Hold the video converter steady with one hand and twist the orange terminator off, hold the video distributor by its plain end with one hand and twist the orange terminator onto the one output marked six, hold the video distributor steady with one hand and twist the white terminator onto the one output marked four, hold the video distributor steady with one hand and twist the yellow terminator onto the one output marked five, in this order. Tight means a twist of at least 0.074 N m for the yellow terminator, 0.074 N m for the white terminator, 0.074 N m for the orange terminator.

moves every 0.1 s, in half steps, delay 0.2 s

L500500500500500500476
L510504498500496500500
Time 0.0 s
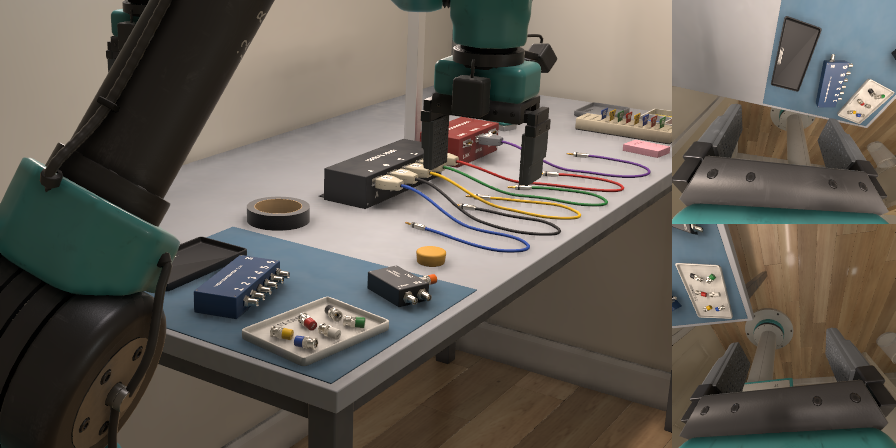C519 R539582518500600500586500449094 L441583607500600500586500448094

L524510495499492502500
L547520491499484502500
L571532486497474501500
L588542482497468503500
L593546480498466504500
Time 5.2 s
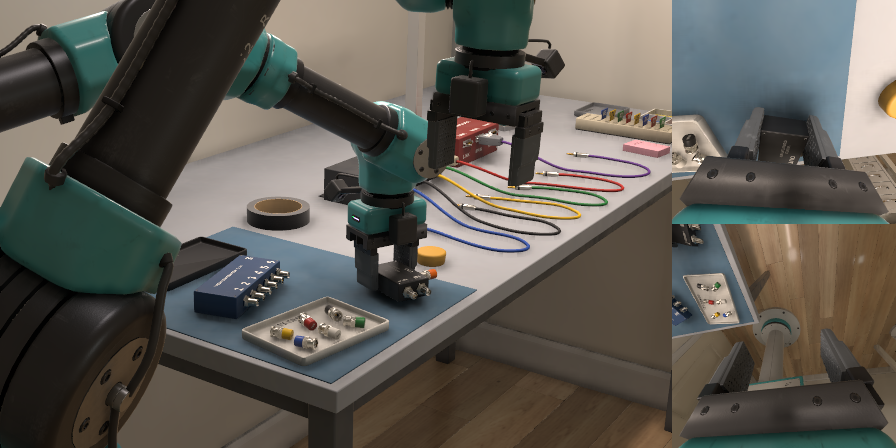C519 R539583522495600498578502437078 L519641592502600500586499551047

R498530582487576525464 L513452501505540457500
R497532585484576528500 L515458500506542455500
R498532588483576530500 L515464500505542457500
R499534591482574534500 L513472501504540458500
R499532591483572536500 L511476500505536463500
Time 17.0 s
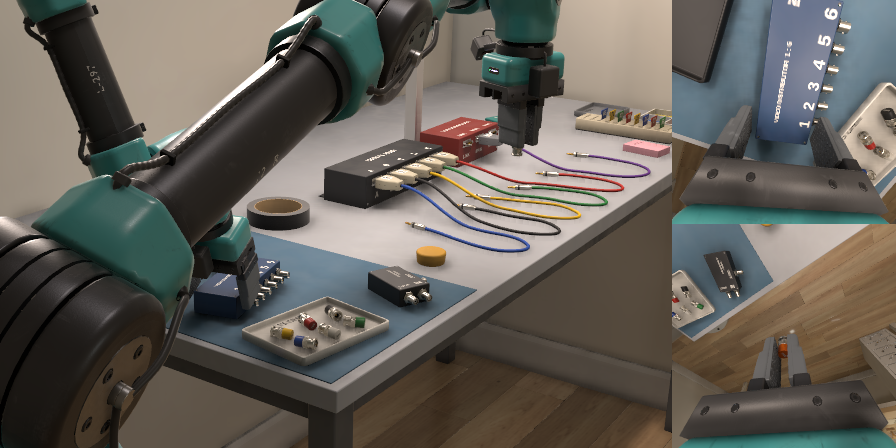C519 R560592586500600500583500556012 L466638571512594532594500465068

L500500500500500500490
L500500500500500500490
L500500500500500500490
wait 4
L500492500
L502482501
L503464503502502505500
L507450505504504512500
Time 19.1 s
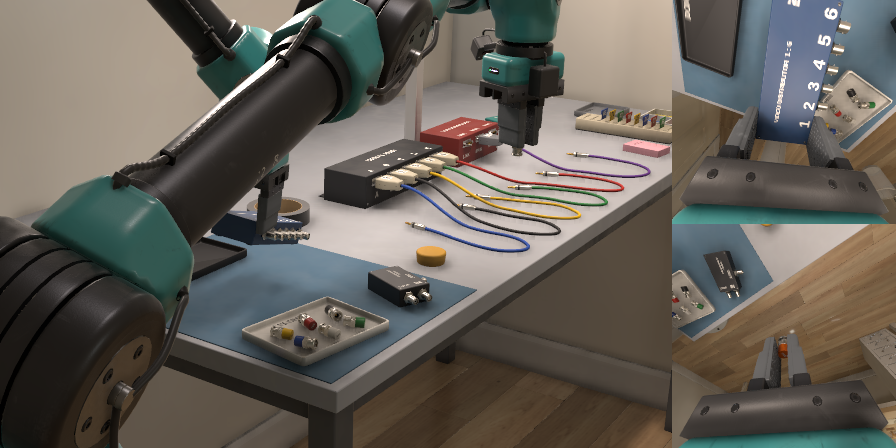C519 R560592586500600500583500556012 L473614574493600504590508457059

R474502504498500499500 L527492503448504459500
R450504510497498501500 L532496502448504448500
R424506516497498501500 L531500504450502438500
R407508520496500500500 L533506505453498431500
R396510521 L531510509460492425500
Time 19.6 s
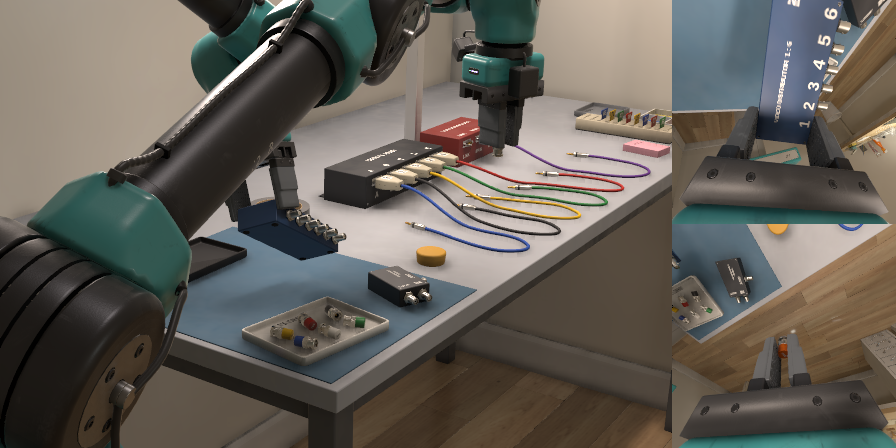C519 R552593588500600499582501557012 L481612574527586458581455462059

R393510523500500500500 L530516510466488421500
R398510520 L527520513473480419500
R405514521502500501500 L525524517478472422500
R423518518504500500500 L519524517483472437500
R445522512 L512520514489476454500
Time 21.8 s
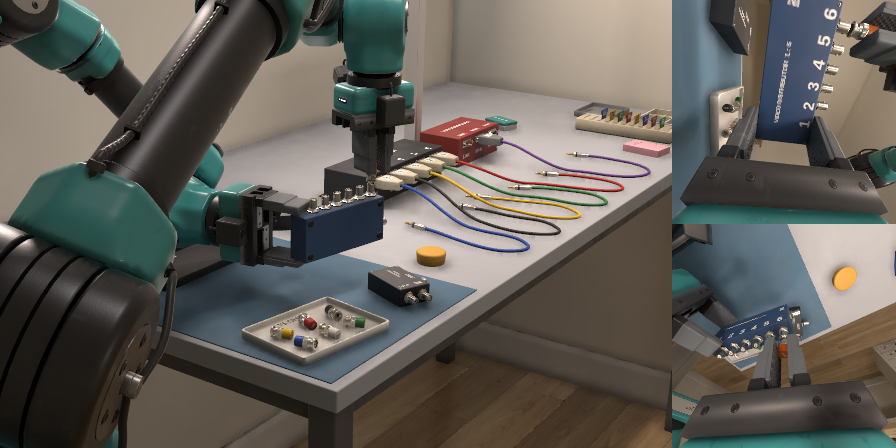C519 R514604595500600499583501555012 L492620578590500456500400500059

hold
R500502500
hold
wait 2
R500502500500504500500
R500506500500508500500 L500498500499498497500
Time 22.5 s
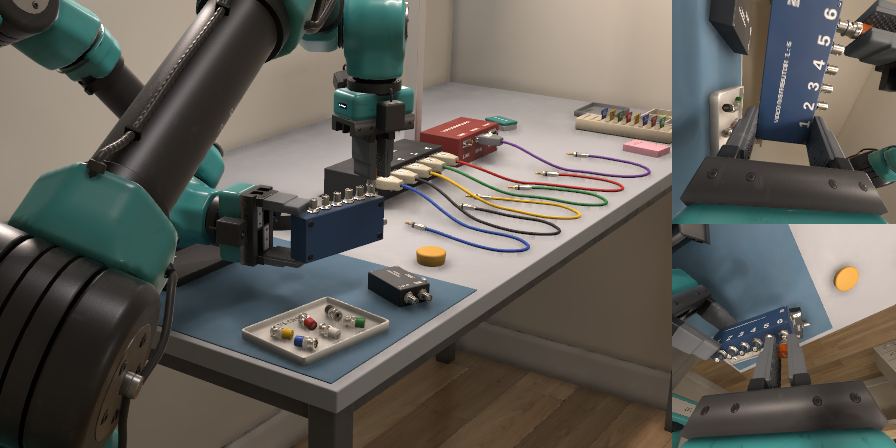C519 R514605595500600499583501555012 L492620578590500456500400500059

R500508500500520500500
R500508500500538500500
R500506500500558500500
R500506500500574500500
R500506500500580500500
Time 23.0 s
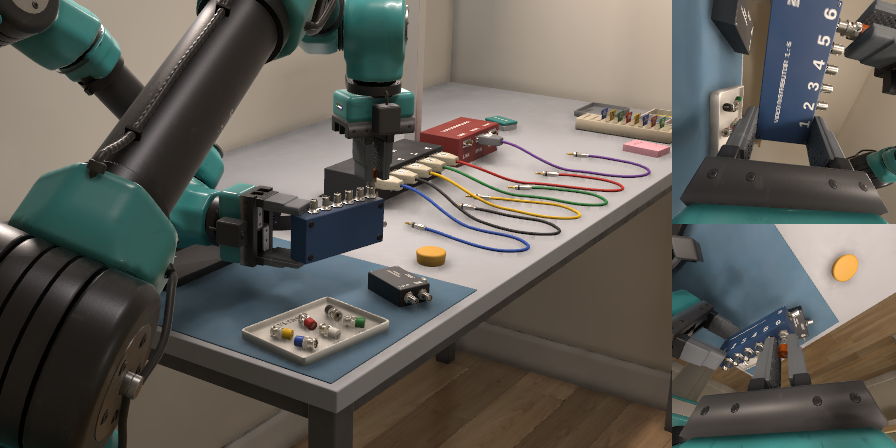C519 R514606595499600500594501535012 L492620578590501456501400501059

R500502500500582500500
R500502500500582500500
R500500500500582500500
R500500500500582500500
R500500500500582500500
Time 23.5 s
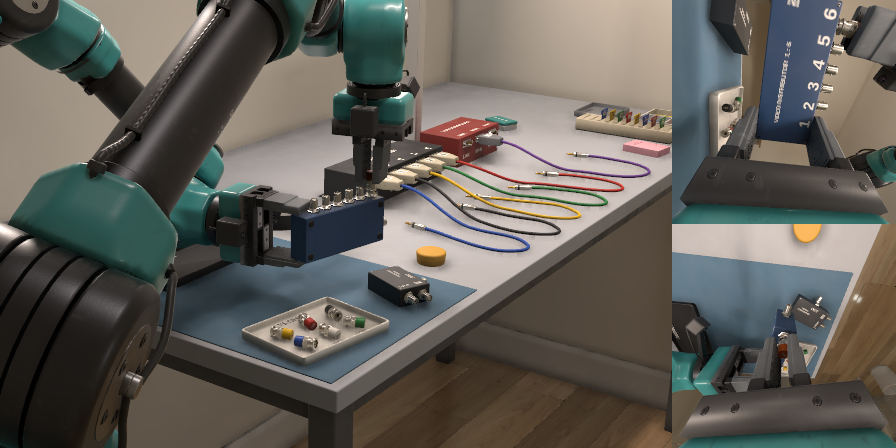C519 R514607595499600500592500460012 L492620578590500456500400500059

R500502500500582500500
R500502500500578500500
R500500500500566500500
R500500500500554500500
R500500500500542500500
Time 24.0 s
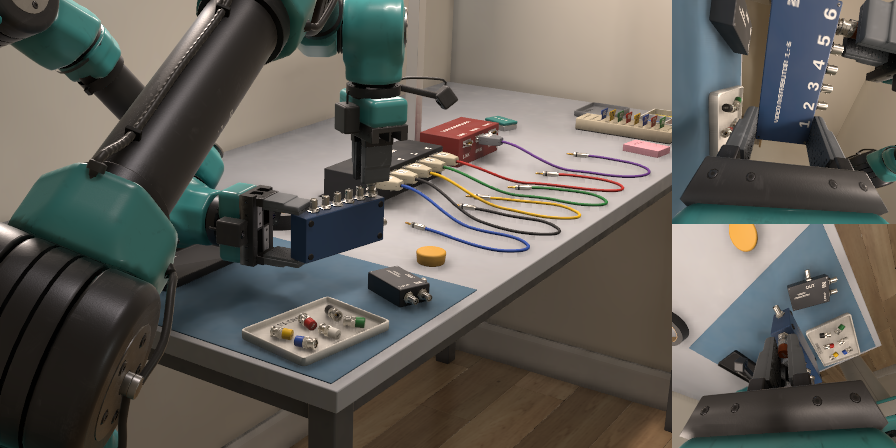C519 R514607595500600500539500408012 L492620578590500456500400500059

R500500500500532500500
R500500500500522500500
R500500500500514500500
R500500500500508500500
hold
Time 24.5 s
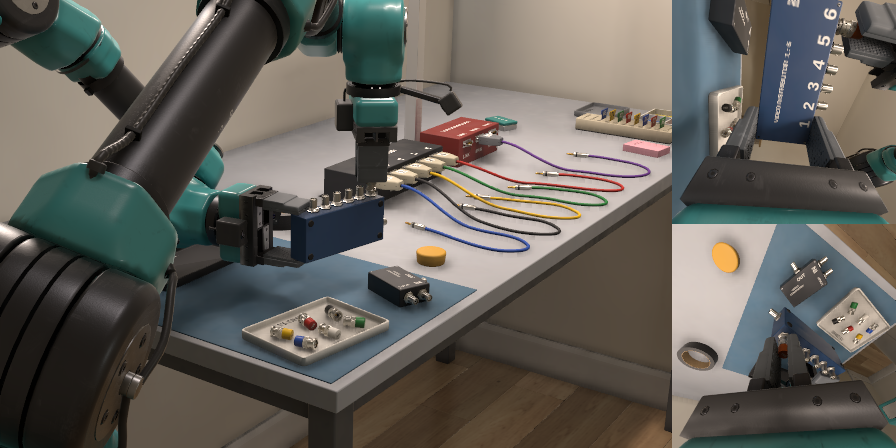C519 R514607595500600500508500400012 L492620578590500456500400500059

hold
R500502500500500500510
R500502500500500500508
hold
hold
R500498500
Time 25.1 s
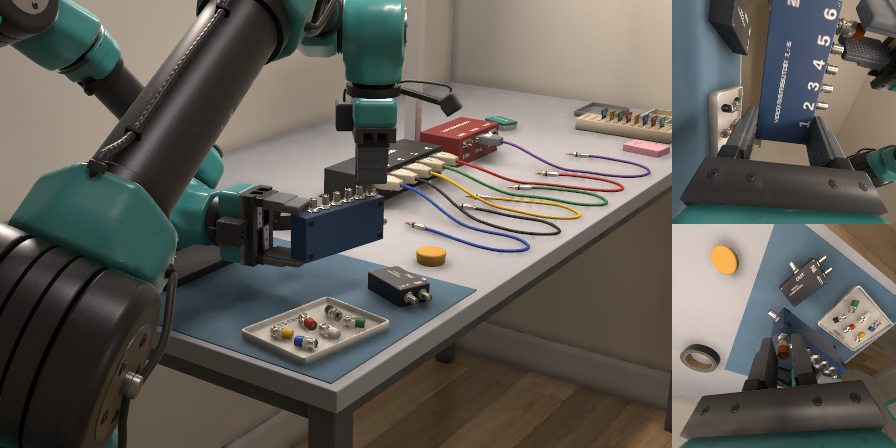C519 R514607595500600499506500400020 L492620578590500456500400500059

R500492500
R499484497501500503510
R495474487505500513500
R488468471509502525500
R480476448514506540500
R475492431516510554500
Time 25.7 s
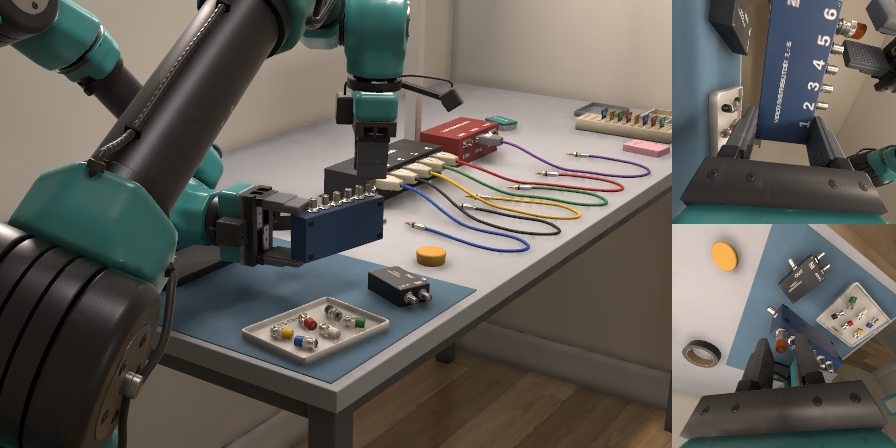C519 R513604594495600501506502400030 L492620578590500456500400500059

R474516422518516562500
R474540422516522561500 L500500500
R477558425512528555500
R479568431508532549500
R482574434504536543500
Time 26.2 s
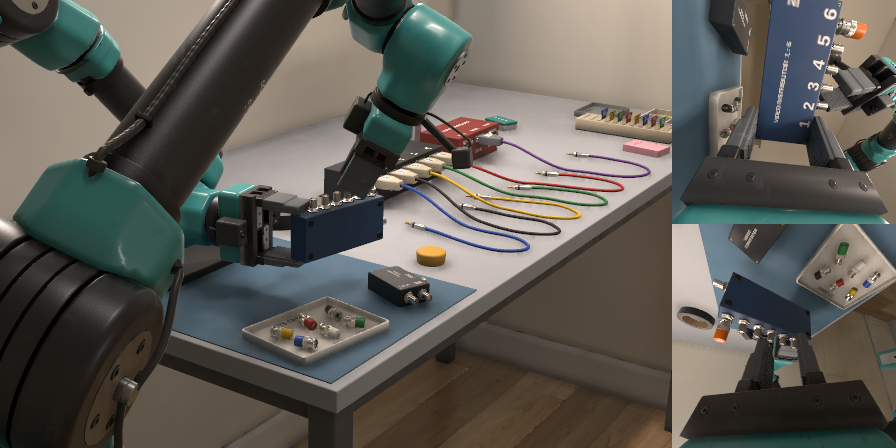C519 R506605576452585519489516402030 L492620578590500456500400500059

R486576436500540537500
R487574438498540532500
R488570441496540526500
R492554456494532519500
R495542470496520514500
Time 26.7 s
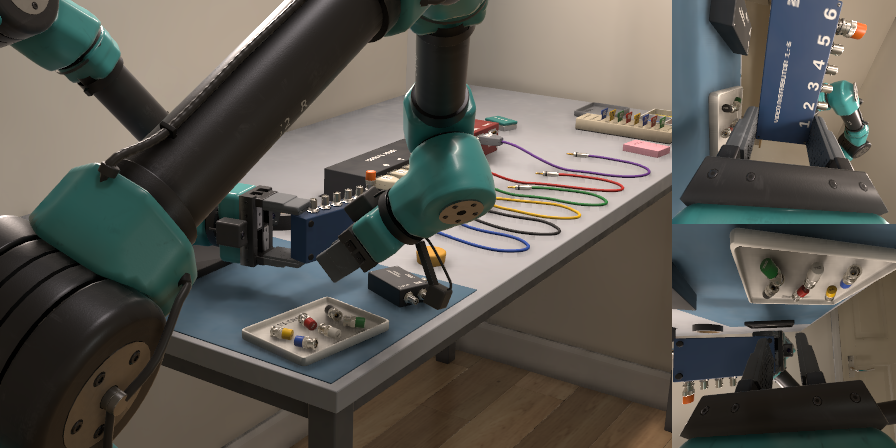C519 R501625558435562543451508413030 L492620578590500456500400500059

R497526486498510506500
R498514495
R500504500500500500500
R500502500
hold
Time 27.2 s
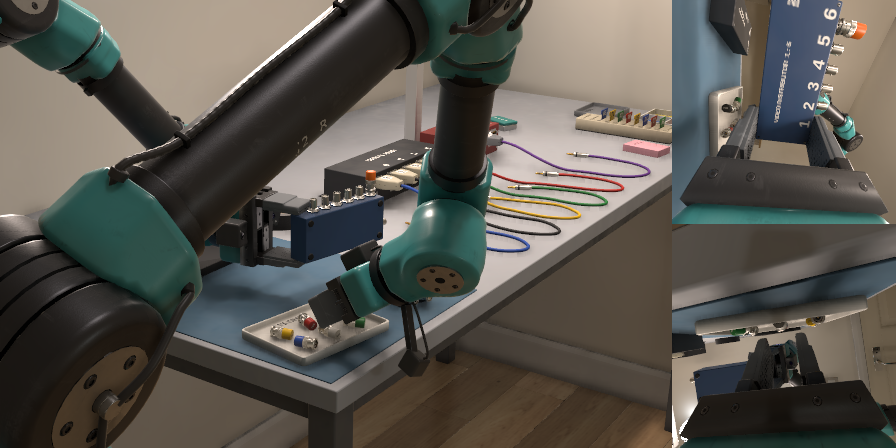C519 R500634551437557553436500423030 L492620578590500456500400500059

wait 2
R501502498500500500490
R501506498
R501510498
R501512498
R501512498
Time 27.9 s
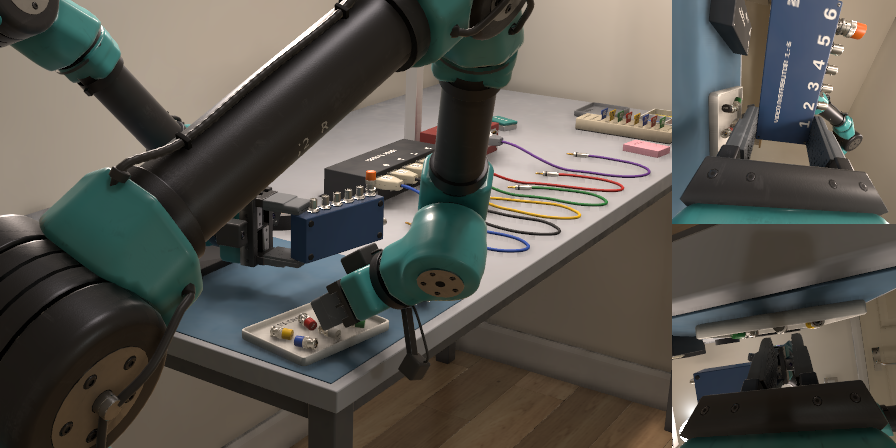C519 R500635551437557553436500423020 L492620578590500456500400500059

R501510498
R500508500
R500506500
hold
hold
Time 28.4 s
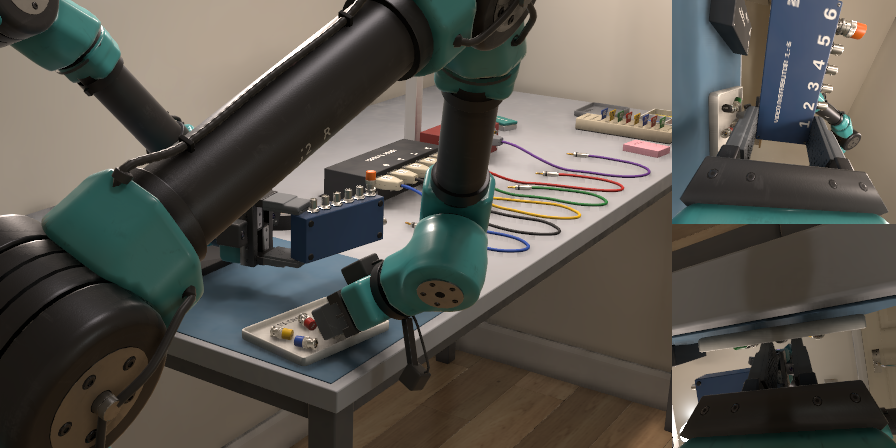C519 R500638551437557553436500423020 L492620578590500456500400500059

R500500500500498500480
hold
hold
hold
hold
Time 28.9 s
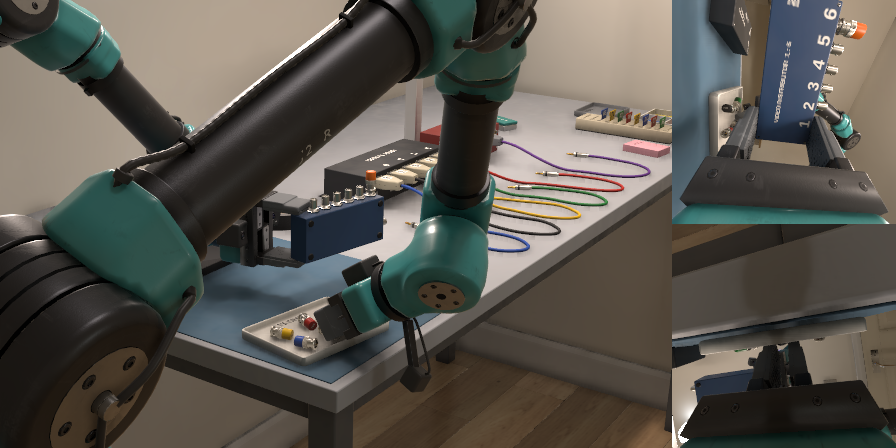C519 R500638551437557552437500423013 L492620578590500456500400500059

hold
R500492500
R499482502502498496500
R501470507511490489500
R503460514521478481500
R506452522533464468500
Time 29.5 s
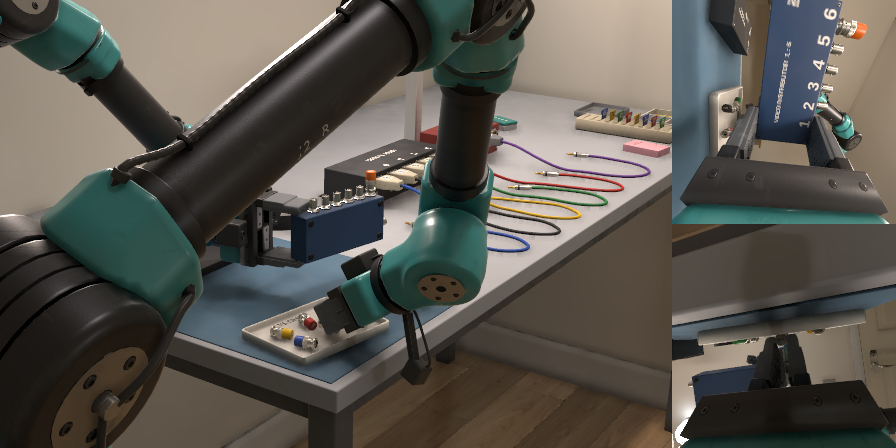C519 R500636551437558552437501422012 L492620578590500456500400500059

R505448530544454458500
R506450533548448453500
R508450534549446449500
R508454534549446451500
R507456535549444451500
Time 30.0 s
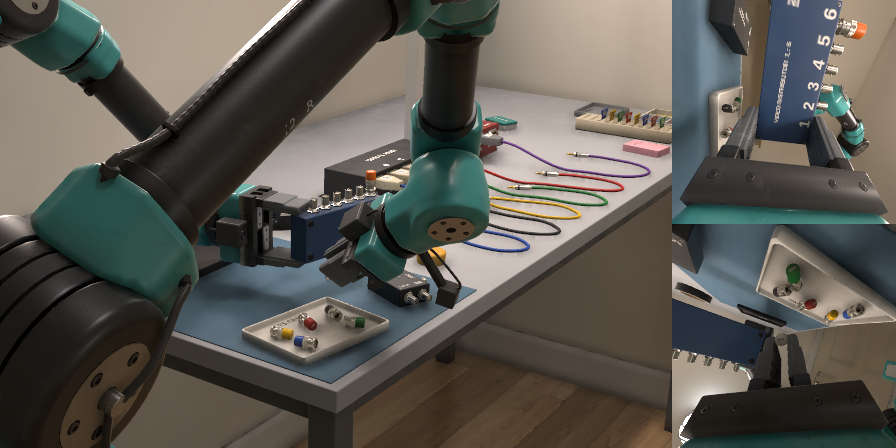C519 R502622558438562549482549415012 L492620578590500456500400500059

R509460536549442451500
R509462536547442450500
R509464536547442450500
R506466537545440449500
R509470536542440450500
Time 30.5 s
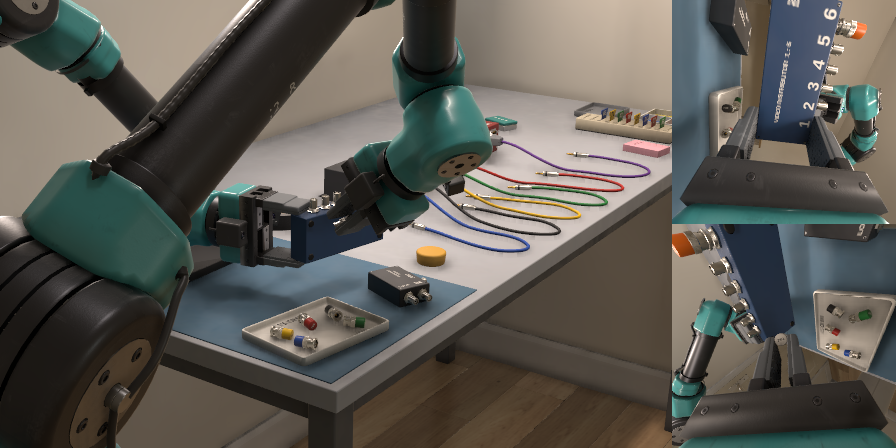C519 R504611568443568546551573455012 L492620578590500456500400500059

R508472538542440450500
R510476539542438450500
R508478538540438452500
R509482536540438452500
R510486534536442454500
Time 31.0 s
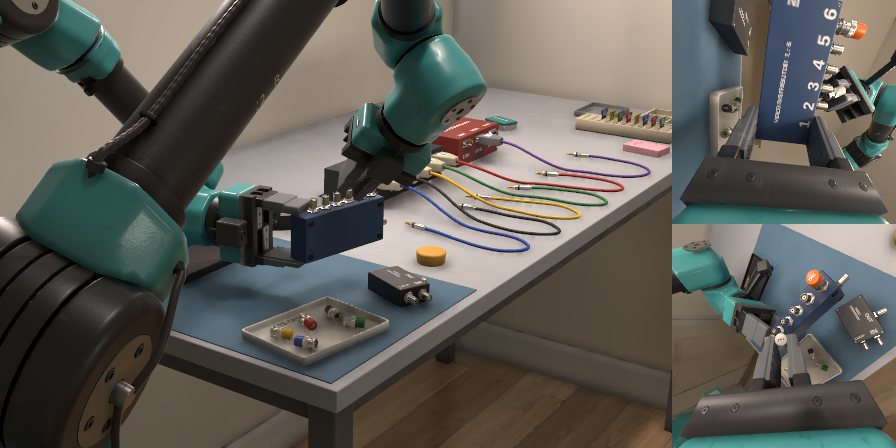C519 R506603578450575544587543525012 L492620578590500456500400500059

R507496529526454463500
R505506519518466473500
R502510510511482485500
R500508504
R500504500501498498500
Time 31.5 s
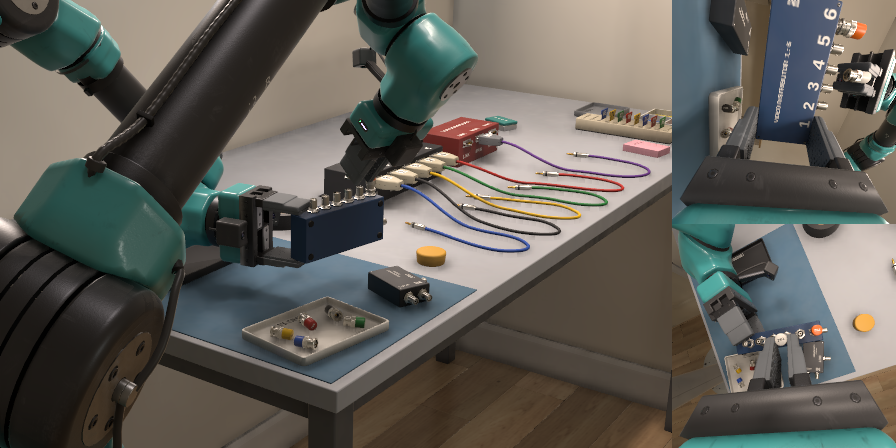C519 R508602586458580543574502568012 L492620578590500456500400500059

R500502500
R500500500
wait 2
R500502500
R500506500
R497510501
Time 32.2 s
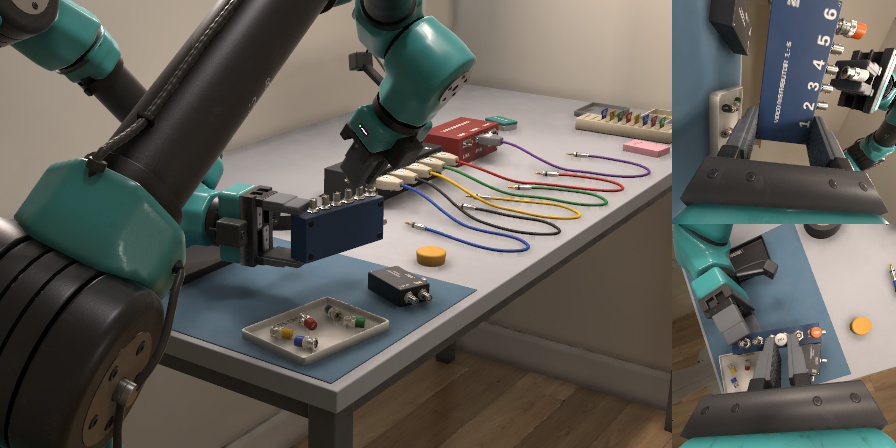C519 R508603586458580543572501569012 L492620578590500456500400500059

R497512501
R497512501502500501500
R500512500
R500508500
R500504500
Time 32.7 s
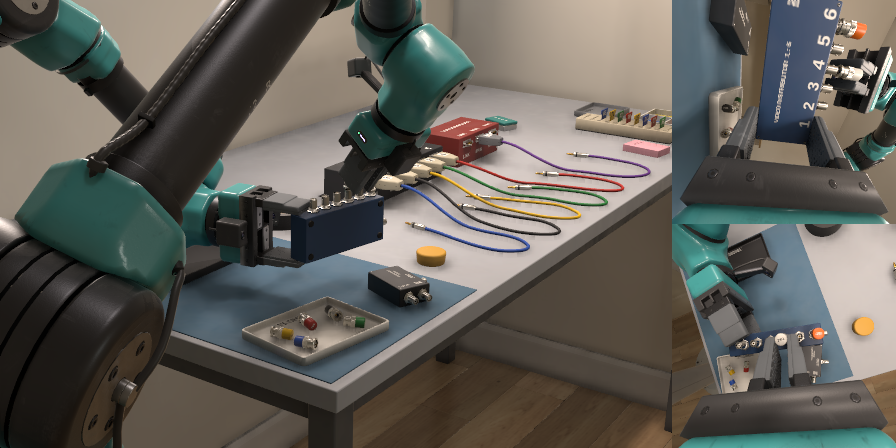C519 R508605586458580544572500569012 L492620578590500456500400500059

R500502500
hold
hold
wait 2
R500500500500500500514
hold
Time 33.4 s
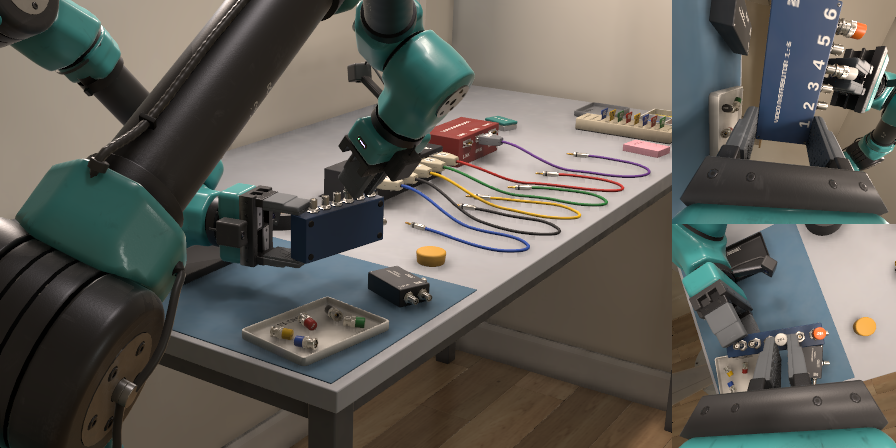C519 R508607586458579544572500569012 L492620578590500456500400500059

hold
hold
R500500500497494497500
R499500502492486492500
R498498504485470483500
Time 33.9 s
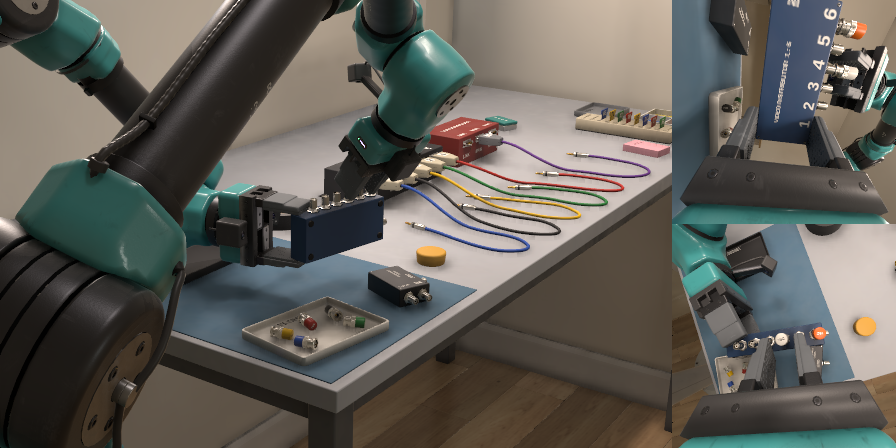C519 R508607586458580543572500569026 L492620578590500456500400500059

R498498506479454472500
R495498507479442463500
R495498507480434455500
R493496506483430452500
R493496506489428454500
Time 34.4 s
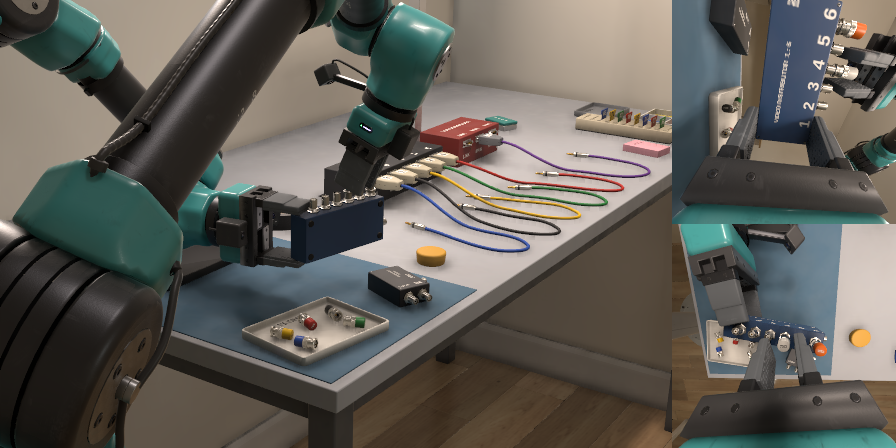C519 R508606587468594514539499592026 L492620578590500456500400500059

R494496504496430462500
R495498502500434474500
R497498501500444485500
R500502500500460494500
R498502499501476498500
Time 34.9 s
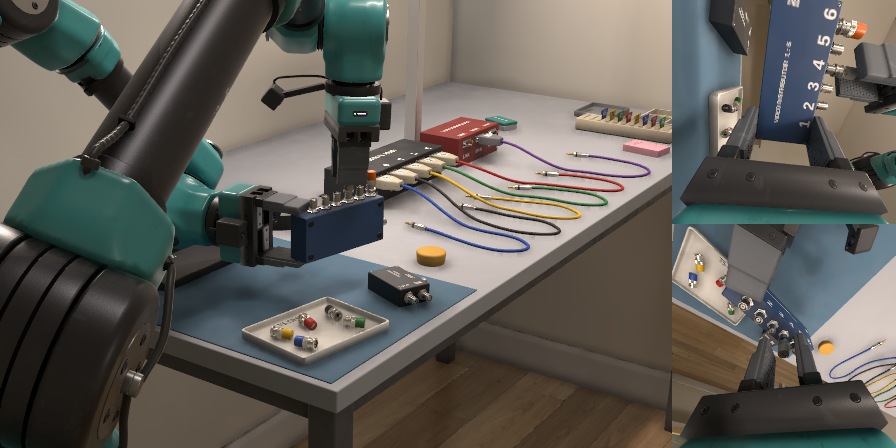C519 R506605588499600498475502597026 L492620578590500456500400500059

R500500500501488498500
R500500500
hold
hold
hold
R500500500501500503500
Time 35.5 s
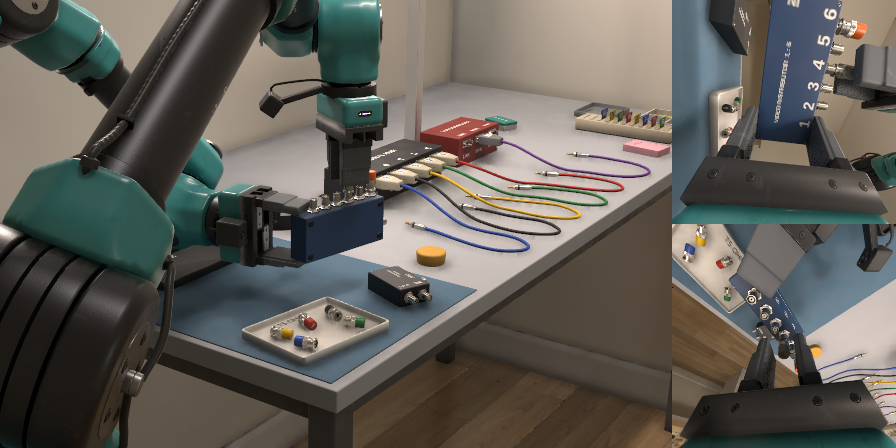C519 R506605588501600498460502592026 L492620578590500456500400500059

R500500500503500503474
hold
hold
hold
R500500500500502500500
R500500500500514500500
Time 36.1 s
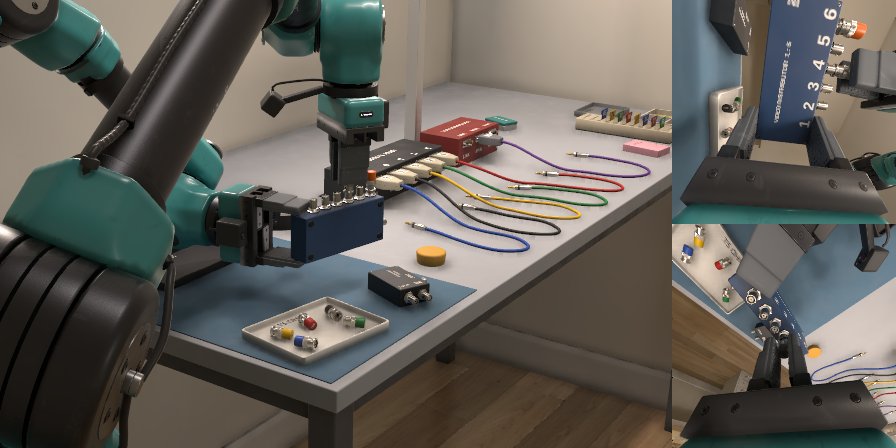C519 R506605588500600500460500592012 L492620578590500456500400500059

R500502500500532500500
R500502500500556500500
R500502500500578500500
R500504500500594500500
R500506500500600500500
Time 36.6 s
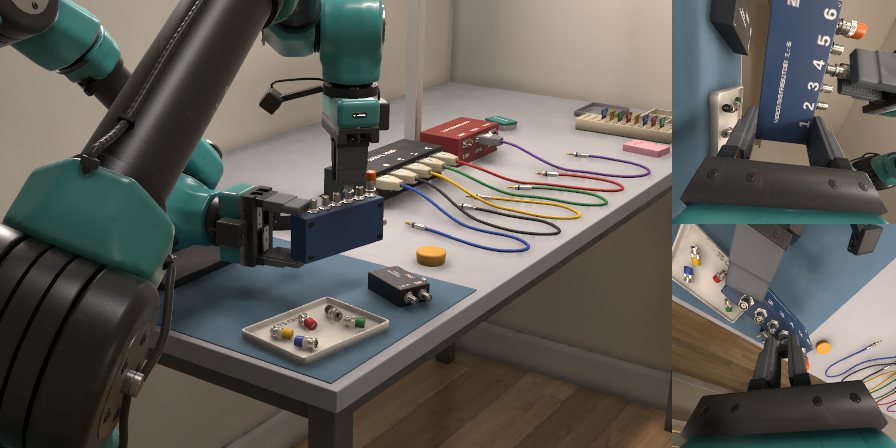C519 R506606588500600500484500599012 L492620578590500456500400501059

R498506499500602500500
R498508499499600502500
R500510500499594502500 L500496500
R500510500500588500500 L500496500503502497500
R500506500500584500500
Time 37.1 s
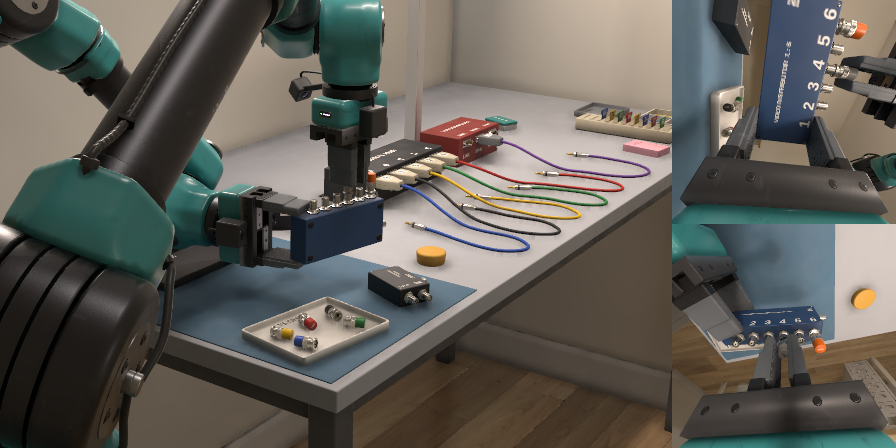C519 R506606588500600500563500578012 L492620578590500456501400501059

R498508499500582500500
R498506499499582502500
R500504500499582502500
R500502500500580500500
R500502500500580500500
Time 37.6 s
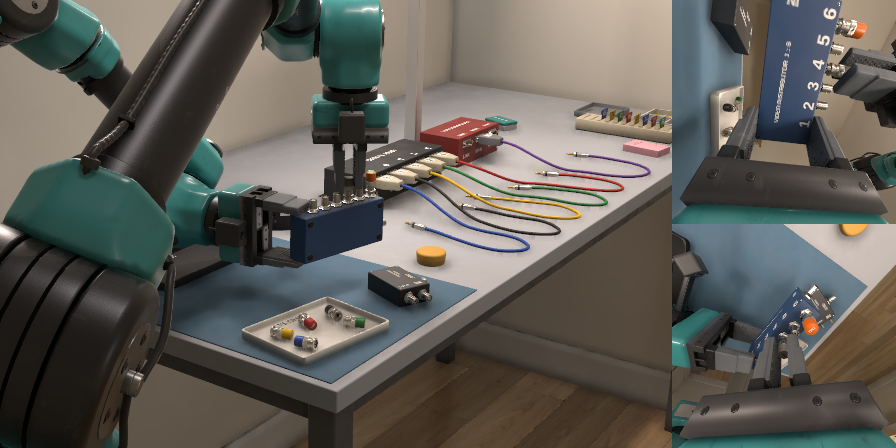C519 R506607588500600500600500506012 L492620578590500456500400500059

R500502500500582500500
R500502500500582500500
R500502500502580501500
R499502502502576501500
R499502502500564500500
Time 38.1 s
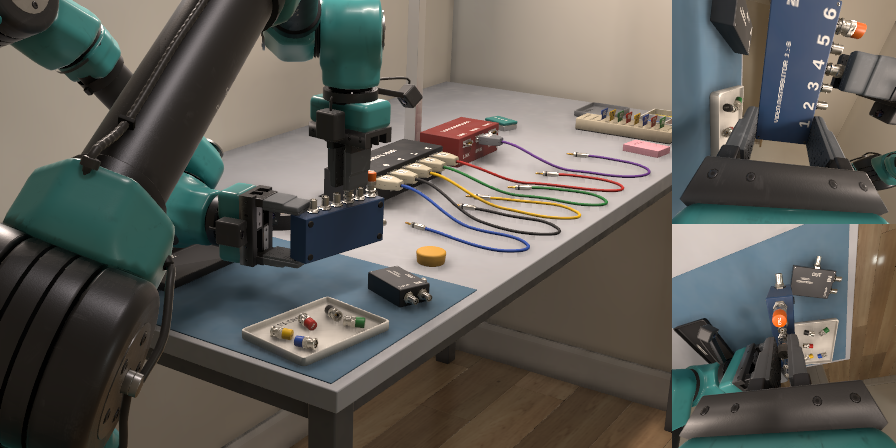C519 R506607588500600499570500428012 L492620578590500456500400500059

R500502500500554500500
R500500500500542500500
R500500500500530500500
R499502502502522501500
R500502500502514501500
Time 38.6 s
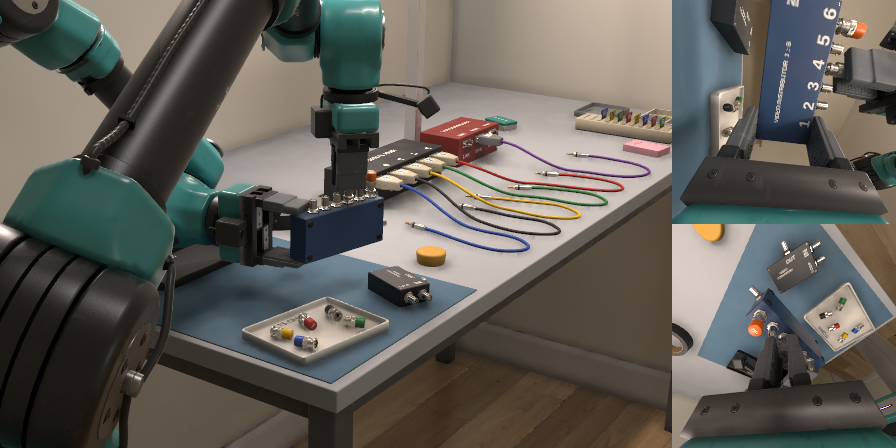C519 R506607588500600500520500402012 L492620578590500456500400500059

R500500500500508500500
hold
hold
R500502500500500500510
R500502500500500500508
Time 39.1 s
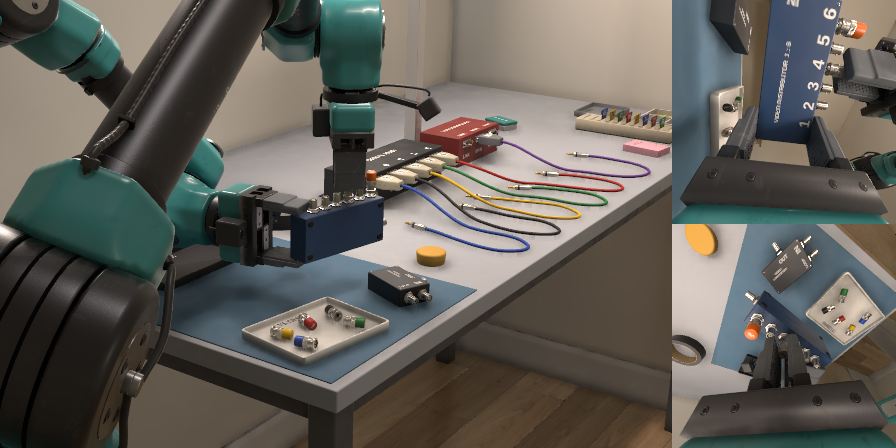C519 R506607588500600500508500400012 L492620578590500456500400500059

hold
hold
R500498500
R500492500
R498484499501500503510
R492472488502500510500
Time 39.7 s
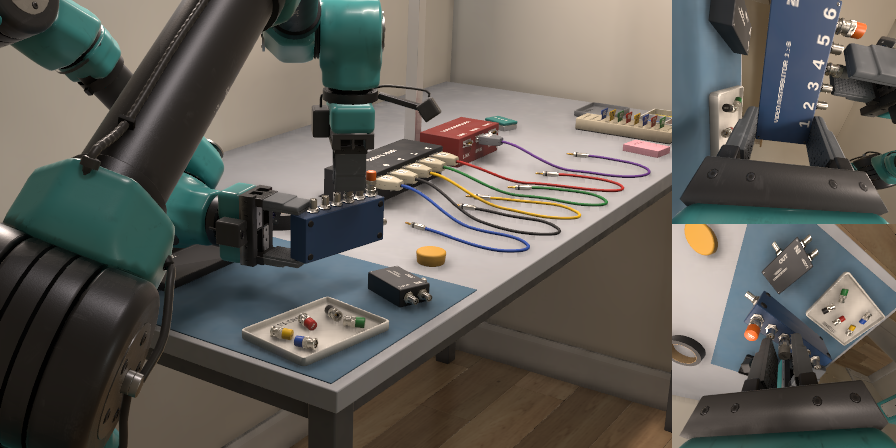C519 R506607588500600500508500400020 L492620578590500456500400500059

R486462472505500519500
R473462450509502536500
R464474431512504550500
R460496420510508558500
R457522417508512560500
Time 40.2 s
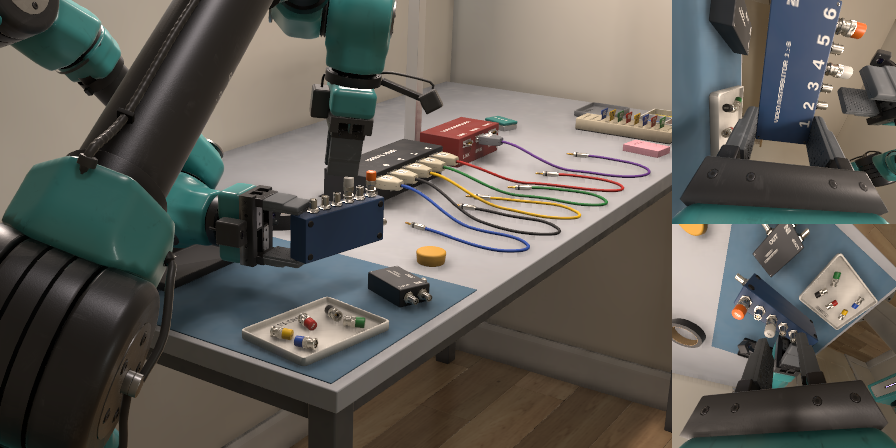C519 R502600582484599504507505400030 L492620578590500456500400500059

R461546423505516556500
R466564432502520548500
R471576440498522542500
R475582446495522537500
R480586455494520530500
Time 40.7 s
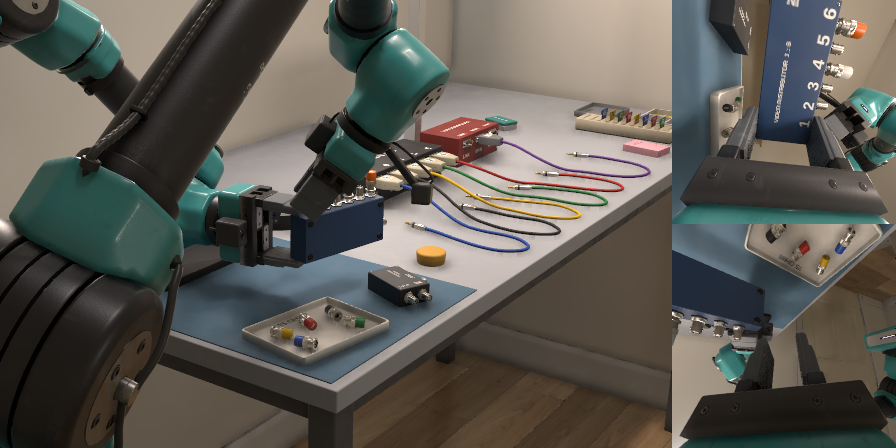C519 R492607562440578516489512401030 L492620578590500456500400500059

R484584461494518526500
R488572471494514519500
R492552482495510511500
R497530492
R499514497
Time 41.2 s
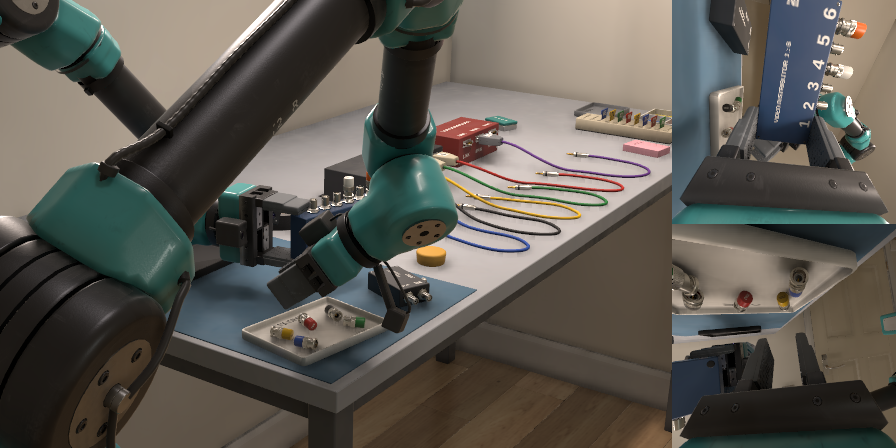C519 R486629550425561526469502405030 L492620578590500456500400500059

R500504500
hold
hold
hold
hold
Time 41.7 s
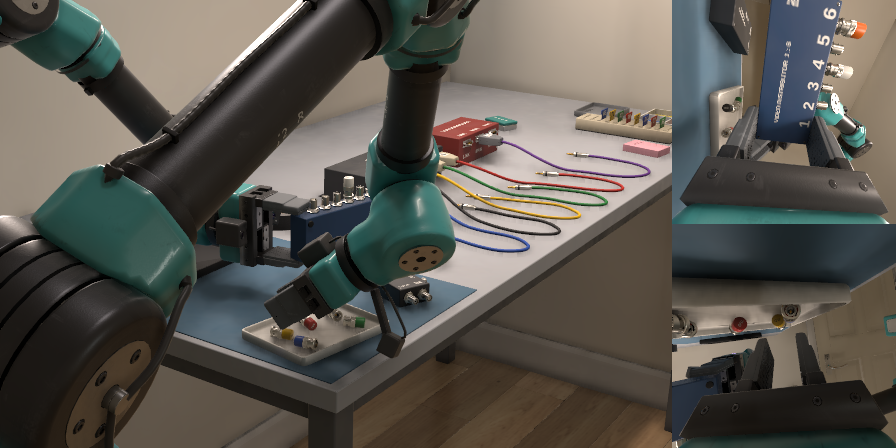C519 R486633549425560526467500406030 L492620578590500456500400500059

R500502500500500500490
R500506500
R500512500
R503516499
R503516499
R500514500
R500510500
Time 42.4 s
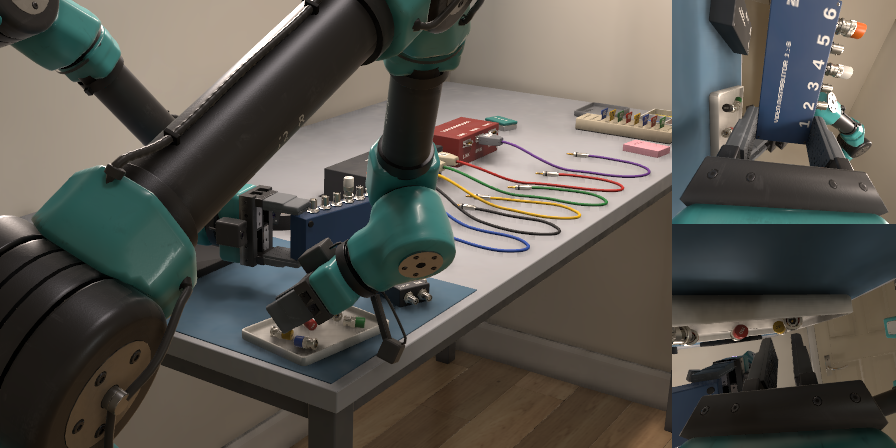C519 R486636549425560526467500406020 L492620578590500456500400500059

R500508500
hold
hold
R500500500498502499480
hold
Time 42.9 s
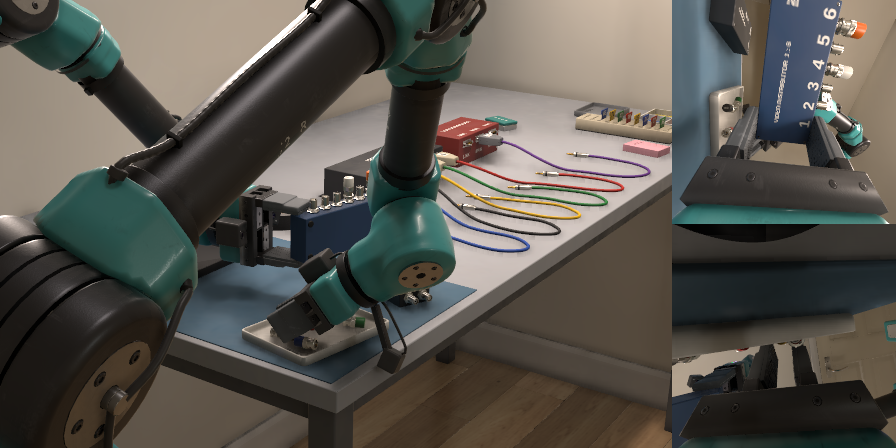C519 R486638549425560526467500406020 L492620578590500456500400500059

R500500500500500500500
hold
hold
hold
R500494500
R502484501503498499500
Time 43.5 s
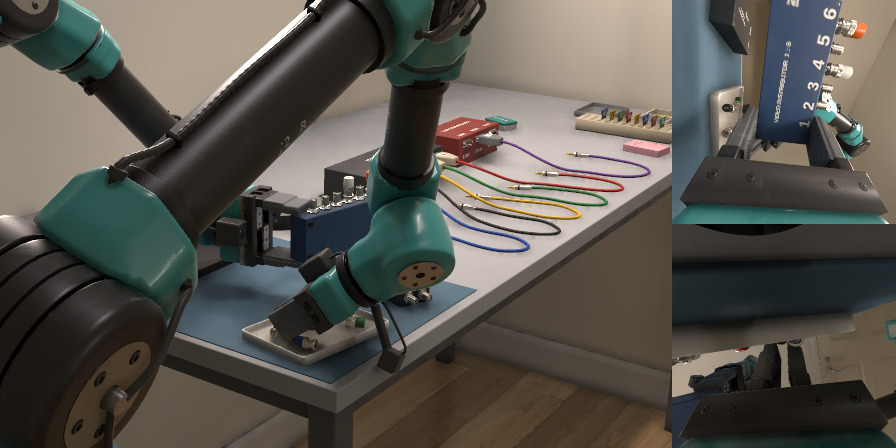C519 R486638549425560527467500406012 L492620578590500456500400500059

R506466507513490495500
R509450515524482488500
R513438525537472479500
R519432532551462471500
R524432536558456466500
